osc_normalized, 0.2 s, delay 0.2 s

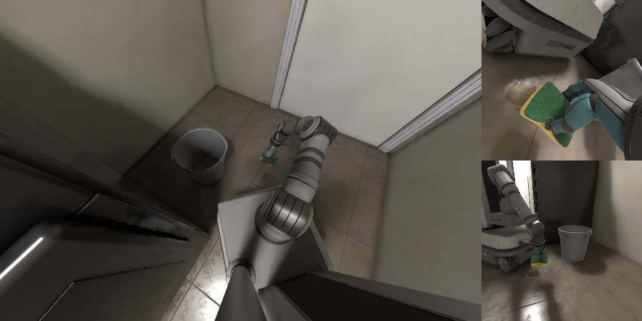R 423 -140 141, 9 -9 -99, -45 88 -12, 40, tips 13 11 105, 17 63 106, 4 64 106. Camera 4 141 968, 47 -12 -87, -25 -97 0

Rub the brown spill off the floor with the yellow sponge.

[-0.075, -0.064, -0.192, 0.000, 0.000, 0.000, 0.40, 0.000, 0.000, 0.000, 0.000, 0.000, 0.000, 0.000, 0.000, 0.000]
